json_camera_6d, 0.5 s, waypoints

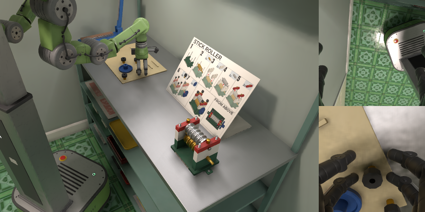R -95 -195 1456, -2 77 63, 10 63 -77, 41, tips 18 -28 146, 18 29 146, -18 29 146, -18 -28 146. L -595 -401 1496, -2 77 63, 63 50 -60, 126, tips 18 74 147, 18 -74 147, -18 -74 147, -18 74 147. Base. Camera 809, 2 -77 -63
{"right": {"position": [-0.095, -0.195, 1.456], "rotation": [0.994, -0.054, 0.091, 0.104, 0.631, -0.769], "gripper": 0.041, "thumb": [0.018, -0.028, 0.146], "index": [0.018, 0.029, 0.146], "middle": [-0.018, 0.029, 0.146], "ring": [-0.018, -0.028, 0.146]}, "left": {"position": [-0.595, -0.401, 1.496], "rotation": [0.780, -0.386, 0.492, 0.625, 0.502, -0.598], "gripper": 0.126, "thumb": [0.018, 0.074, 0.147], "index": [0.018, -0.074, 0.147], "middle": [-0.018, -0.074, 0.147], "ring": [-0.018, 0.074, 0.147]}, "base": [0.000, 0.000, 0.000]}

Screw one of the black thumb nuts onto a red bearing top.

{"right": {"position": [-0.095, -0.195, 1.456], "rotation": [0.995, -0.053, 0.085, 0.099, 0.632, -0.769], "gripper": 0.026, "thumb": [0.018, -0.020, 0.147], "index": [0.018, 0.022, 0.146], "middle": [-0.018, 0.022, 0.146], "ring": [-0.018, -0.021, 0.146]}, "left": {"position": [-0.596, -0.401, 1.496], "rotation": [0.780, -0.386, 0.492, 0.625, 0.502, -0.598], "gripper": 0.126, "thumb": [0.018, 0.074, 0.147], "index": [0.018, -0.074, 0.147], "middle": [-0.018, -0.074, 0.147], "ring": [-0.018, 0.074, 0.147]}, "base": [0.000, 0.000, 0.000]}
